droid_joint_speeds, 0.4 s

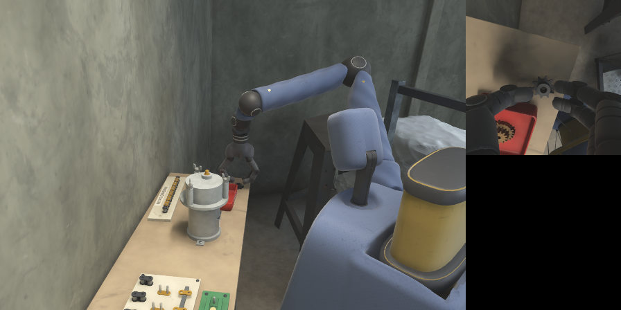R joints 142 32 -124 119 -67 36 -61, 639 -158 24, 0 0 -100, -63 -77 0, 31, tips 0 -27 159, 15 25 160, -15 26 160. Torso joints 300. Base. Camera -308 811 695, 66 -65 -38, -69 -72 4

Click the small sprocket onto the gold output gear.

[-0.05, 0.00, 0.00, 0.02, 0.02, -0.06, 0.02, 0.80, 0.000, 0.000, 0.000, 0.000, 0.000, 0.000, 0.000, -0.003, 0.000, 0.000, 0.000, 0.000, 0.000]
